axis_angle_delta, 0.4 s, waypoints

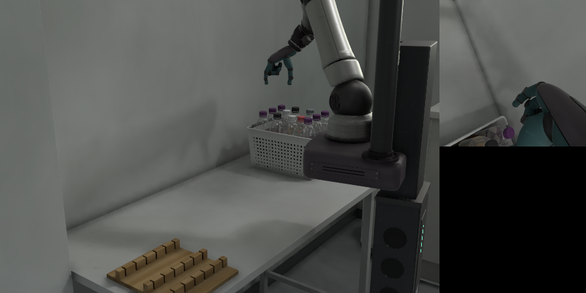R 436 -381 1120, 6 -6 -100, 90 44 3, 47, tips 15 4 125, 15 89 125, 6 43 74, -10 40 66, -22 39 60. Base. Camera -303 1418 1453, 46 -84 -29, -88 -48 -2

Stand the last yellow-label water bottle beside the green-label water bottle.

position: -0.1 0.2 0.3; rotation: 0.85 0.51 0.07 0.2; gripper: 4.7; thumb: 0.0 0.0 0.0; index: 0.0 0.0 0.1; middle: 0.0 0.0 0.0; little: 0.0 0.0 0.0
